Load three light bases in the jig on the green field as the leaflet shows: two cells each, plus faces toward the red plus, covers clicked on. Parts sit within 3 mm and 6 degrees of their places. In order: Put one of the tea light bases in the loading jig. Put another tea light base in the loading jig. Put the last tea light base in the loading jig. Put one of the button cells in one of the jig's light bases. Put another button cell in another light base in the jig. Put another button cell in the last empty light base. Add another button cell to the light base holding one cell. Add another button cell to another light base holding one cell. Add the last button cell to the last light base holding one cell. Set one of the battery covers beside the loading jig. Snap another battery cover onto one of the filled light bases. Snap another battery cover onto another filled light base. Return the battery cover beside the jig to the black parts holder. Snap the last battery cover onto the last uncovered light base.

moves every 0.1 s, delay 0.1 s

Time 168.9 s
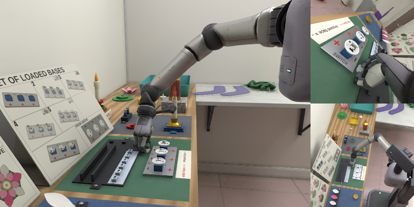C514 R492589438500600500473500404008t514525590i515554591m506537562r492534555e551498472

Rt500503499r500500497
Rm500500497
Rt500503499i500497499r500500498
Rm500500497r500500498
Rm500500497r500500498
hold
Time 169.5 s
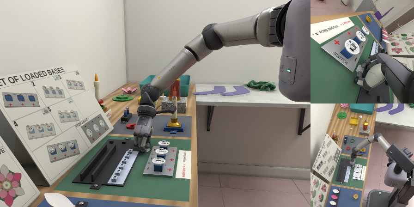C514 R492589438500600500473500404007t514526590i515553591m506537557r492534552e551498472

Rr500501498
R501500500
R501499500
R501497500
R501495499
R500494499
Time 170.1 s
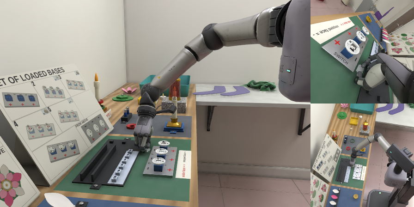C514 R492589438500600500473500404006t514526590i515553591m506537555r492535549e551498472

R500495499
R500496499
hold
hold
hold
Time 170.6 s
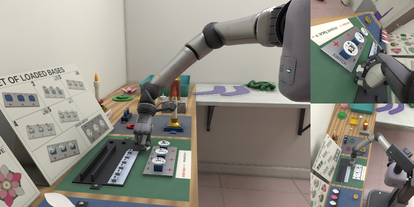C514 R492587438500600500473500404006t514526590i515553591m506537555r492535549e552497473

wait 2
R501496499
R501493499
R501488499500500501500
R500484499501499502500
R499482500501494504500
R497483501503487506500
